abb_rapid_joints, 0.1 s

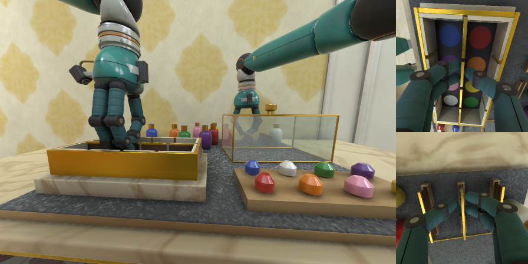R joints 124 37 -84 44 -84 89 -56, 694 -131 852, 6 -5 -100, 0 -100 5, 13, tips 0 -17 146, 12 13 147, -12 13 147. L joints 145 74 -105 128 -68 72 76, 392 151 868, -6 -2 -100, 100 0 -6, 4, tips 0 12 145, 12 -9 147, -12 -9 147. Torso joints 338. Base. Head 5 8. Camera 182 8 919, 99 9 -14, 9 -100 0
T_ROB_R: MoveAbsJ [124.2,37.2,-84.1,44.1,-84.0,89.3,-56.5], vmax, fine, tool0;
T_ROB_R: g_MoveTo 12.6;
T_ROB_R: Set_thumb [0.0,-16.6,145.6];
T_ROB_R: Set_index [11.5,13.0,146.7];
T_ROB_R: Set_middle [-11.5,13.2,146.6];
T_ROB_L: MoveAbsJ [144.7,74.1,-104.6,128.0,-67.7,72.3,76.0], vmax, fine, tool0;
T_ROB_L: g_MoveTo 3.8;
T_ROB_L: Set_thumb [0.0,12.0,144.8];
T_ROB_L: Set_index [11.5,-9.0,146.6];
T_ROB_L: Set_middle [-11.5,-8.9,146.6];
Set_torso [338.2];
Set_base [0.0,0.0,0.0];
Set_head [5.0,8.0];

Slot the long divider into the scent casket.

T_ROB_R: MoveAbsJ [123.7,37.2,-84.1,44.3,-84.2,88.9,-56.3], vmax, fine, tool0;
T_ROB_R: g_MoveTo 2.6;
T_ROB_R: Set_thumb [0.0,-11.0,145.6];
T_ROB_R: Set_index [11.5,7.5,146.7];
T_ROB_R: Set_middle [-11.5,8.2,146.7];
T_ROB_L: MoveAbsJ [145.1,74.3,-104.2,127.8,-67.1,72.9,75.8], vmax, fine, tool0;
T_ROB_L: g_MoveTo 12.3;
T_ROB_L: Set_thumb [0.0,14.8,144.9];
T_ROB_L: Set_index [11.5,-14.5,146.7];
T_ROB_L: Set_middle [-11.5,-14.4,146.7];
Set_base [0.0,-0.1,0.0];
Set_head [4.9,8.0];
